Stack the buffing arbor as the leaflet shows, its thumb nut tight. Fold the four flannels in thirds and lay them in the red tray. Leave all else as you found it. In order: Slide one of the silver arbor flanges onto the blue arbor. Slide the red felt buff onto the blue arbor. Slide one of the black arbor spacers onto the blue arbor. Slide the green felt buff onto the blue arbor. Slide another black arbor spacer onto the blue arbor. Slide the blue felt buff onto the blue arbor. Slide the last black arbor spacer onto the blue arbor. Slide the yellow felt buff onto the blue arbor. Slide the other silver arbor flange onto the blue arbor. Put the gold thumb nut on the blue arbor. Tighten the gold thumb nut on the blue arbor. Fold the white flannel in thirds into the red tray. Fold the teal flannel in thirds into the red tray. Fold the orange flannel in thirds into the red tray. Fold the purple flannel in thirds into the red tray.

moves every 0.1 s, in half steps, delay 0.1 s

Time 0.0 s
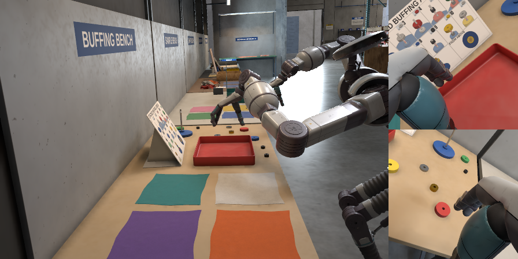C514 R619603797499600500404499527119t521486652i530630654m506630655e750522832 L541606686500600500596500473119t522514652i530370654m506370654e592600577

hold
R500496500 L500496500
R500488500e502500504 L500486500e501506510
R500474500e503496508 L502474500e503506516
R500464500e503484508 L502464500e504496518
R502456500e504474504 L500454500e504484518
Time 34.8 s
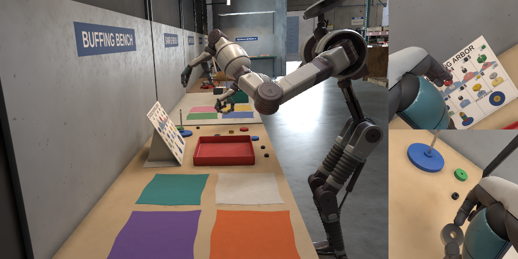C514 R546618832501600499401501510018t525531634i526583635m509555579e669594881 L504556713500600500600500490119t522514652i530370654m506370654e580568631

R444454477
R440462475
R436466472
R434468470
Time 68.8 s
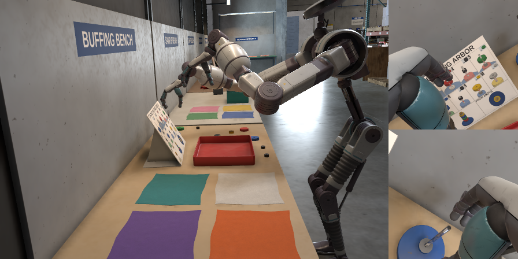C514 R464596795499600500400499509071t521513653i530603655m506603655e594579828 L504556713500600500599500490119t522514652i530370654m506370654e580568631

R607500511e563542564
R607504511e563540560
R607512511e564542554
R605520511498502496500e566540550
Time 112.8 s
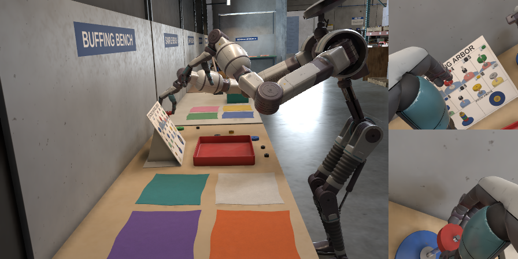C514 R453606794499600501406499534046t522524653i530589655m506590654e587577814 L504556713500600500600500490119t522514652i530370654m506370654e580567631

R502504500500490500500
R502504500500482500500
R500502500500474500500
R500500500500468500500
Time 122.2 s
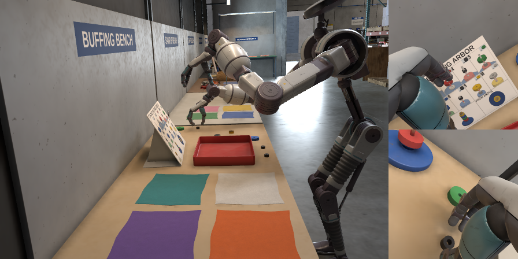C514 R500638837500600500400500510043t521527653i530590654m506589654e637605856 L504556713500600500599500490119t522514652i530370654m506370654e580567631

R500512502
R500512502
R500512502
R500512500
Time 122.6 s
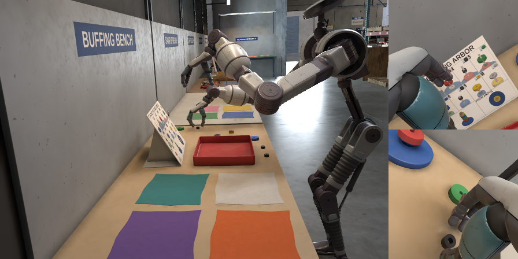C514 R500640838500600500400500510043t521527653i530590654m506589654e637606856 L504556713500600500599500490119t522514652i530370654m506370654e580568631

R500512500
R500508498
R500506500
R500506500
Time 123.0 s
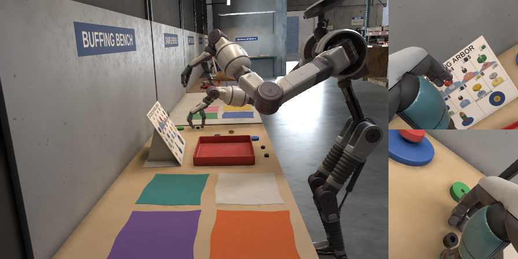C514 R500642838500600500400500510043t521527653i530590654m506589654e638606855 L504556713500600500599500490119t522514652i530370654m506370654e580567631

R500506500
R500506500
R500500500
hold
hold
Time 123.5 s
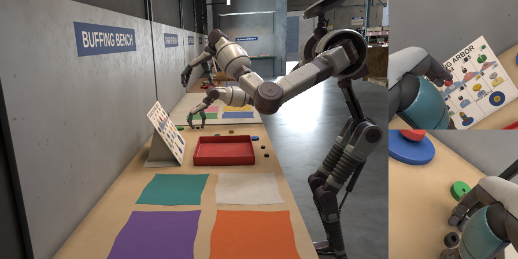C514 R500643838500600500400500510043t521526653i530590654m506589654e638606855 L504556713500600500599500490119t522514652i530370654m506370654e580568631

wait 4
Rt500503500m500499500
Rt500506500i500496500m500495500
Rt500509500i500493500m500492500
Rt500511500i500490500m500490500
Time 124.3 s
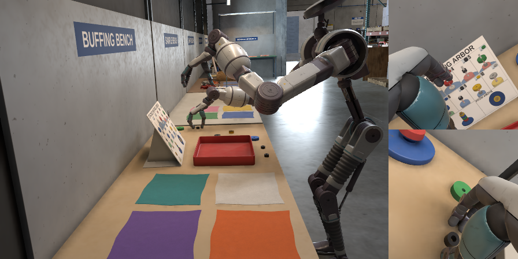C514 R500643838500600500400500510033t522532653i530586654m506585654e638606855 L504556713500600500599500490119t522514652i530370654m506370654e580567631

Rt500511500i500489500m500489500
Rt500510500i500489500m500490500
Rt500504500i500496500m500495500
Rt500503498i500500499m500500499
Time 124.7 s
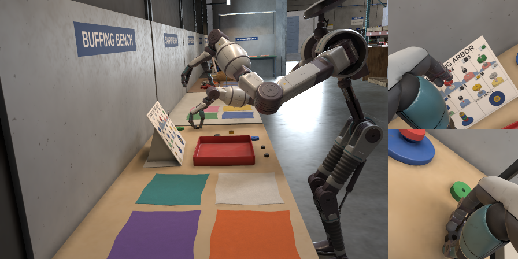C514 R500643838500600500400500510016t522540654i530576655m505575655e638606855 L504556713500600500599500490119t522514652i530370654m506370654e580567631

Rt500507497i499499499m500500499
Rt501511496i499496498m500498498
Ri500494498
Rm501496498
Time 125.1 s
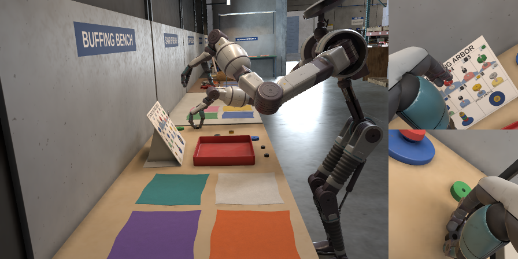C514 R500643838500600500400500510015t522542653i530577654m505576654e638606855 L504556713500600500599500490119t522514652i530370654m506370654e580567631

Rt500508498m501496499
hold
hold
R500496500
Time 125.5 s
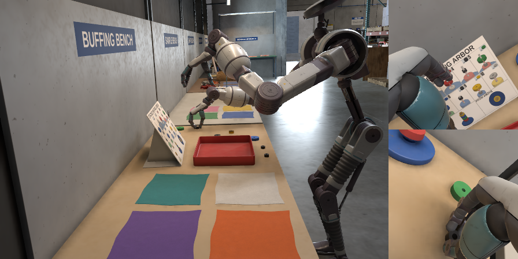C514 R500643838500600500400500510015t522542653i530577654m506576654e638606855 L504556713500600500599500490119t522514652i530370654m506370654e580567631

R500494500
R500490500
R500486500
R500484500
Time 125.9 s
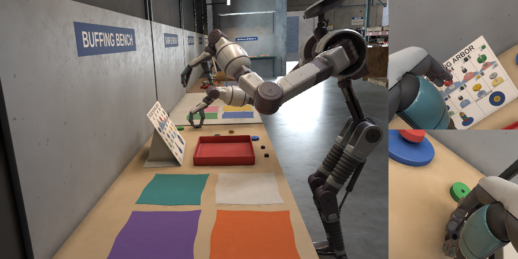C514 R500641838500600500400500510015t522542653i530577654m506576654e637606856 L504556713500600500599500490119t522514652i530370654m506370654e580567631

R500484500
R500490500
hold
hold
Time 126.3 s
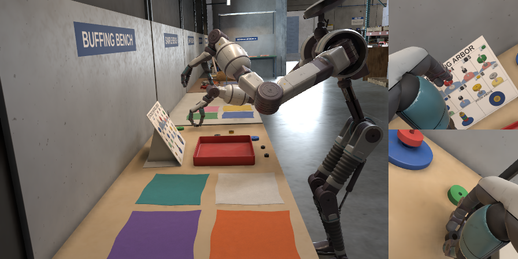C514 R500639838500600500400500510015t522542653i530577654m506576654e637605856 L504556713500600500599500490119t522514652i530370654m506370654e580567631

R498486500
R498470498
R496448498
R494436496
R489420489
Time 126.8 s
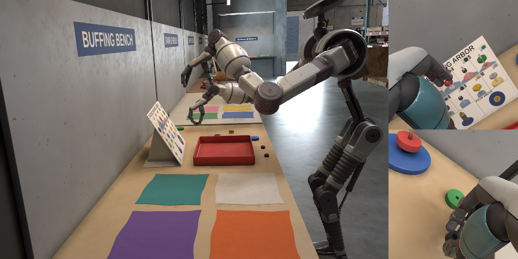C514 R499631837499600500400499510015t522542653i530577654m506576654e635603857 L504556713500600500599500490119t522514652i530370654m506370654e580567631

R483414483500500500500
R474414474502500500500
R465418467502500502500
R455426458
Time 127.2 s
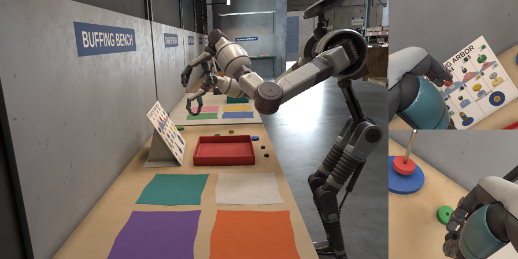C514 R496616834499600501401499510015t522542653i530577654m506576654e629599856 L504556713500600500599500490119t522514652i530370654m506370654e580567631

R450434452502500500500
R444442447
R441450443502500502500
R439458441502500502500
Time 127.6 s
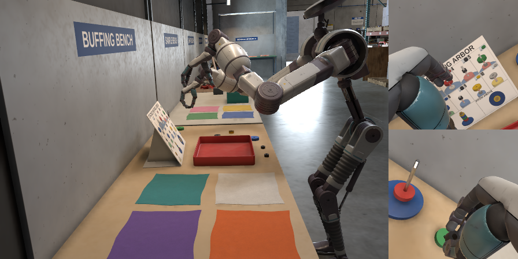C514 R486602825499600502400499510015t522542653i530577654m506576654e615592849 L504556713500600500600500490119t522514652i530370654m506370654e580567631

R437464438504500502500
R433472436
R433480434
R434490432502500504500
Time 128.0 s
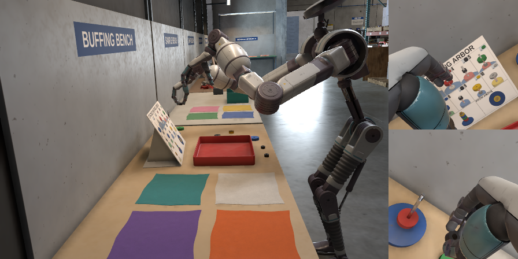C514 R471594810498600503401498510015t522542653i530577654m506576654e599583834 L504556713500600500600500490119t522514652i530370654m506370654e580567631

R433498436e453466442
R439510441
R448516451
R466522469
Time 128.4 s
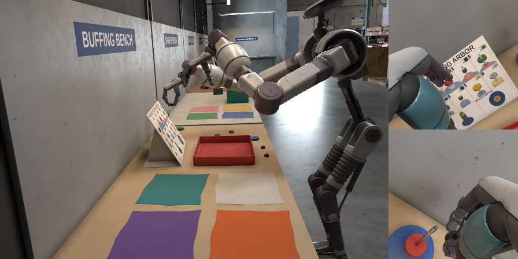C514 R459593799497600504401497510015t522542653i530577654m506576654e591577825 L504556713500600500600500490119t522514652i530370654m506370654e580567631

R483518487t499508498m500495498
R496518498
R500514500
hold
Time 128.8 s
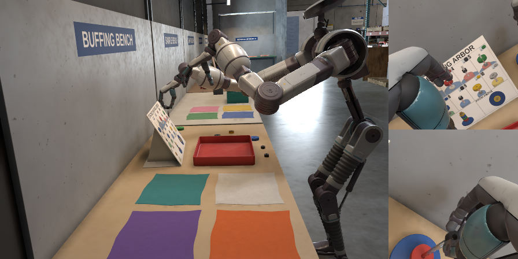C514 R454597794497600504401496510015t522541653i530576654m506576654e589576819 L504556713500600500599500490119t522514652i530370654m506370654e580567631

R500504500
hold
hold
hold
